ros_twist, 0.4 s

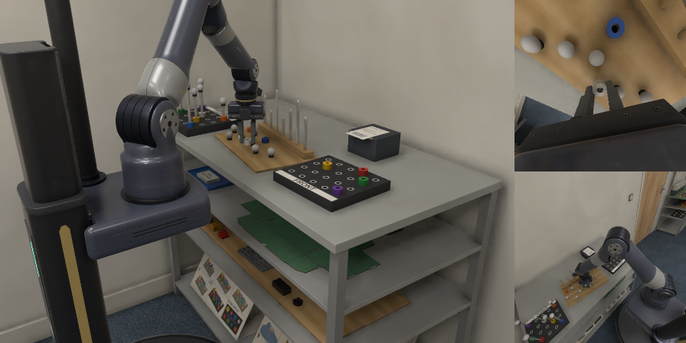R 466 245 46, 0 -1 -100, 76 -65 0, 25. Base. Camera -286 -1011 556, 49 78 -39, 84 -54 -2

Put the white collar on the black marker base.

twist: {linear: {x: 0.014, y: -0.164, z: 0.123}, angular: {x: 0.01, y: -0.01, z: -0.40}}
gripper: {position: 0.015}
cmd_vel: {linear: {x: 0.000, y: 0.000}, angular: {z: 0.000}}
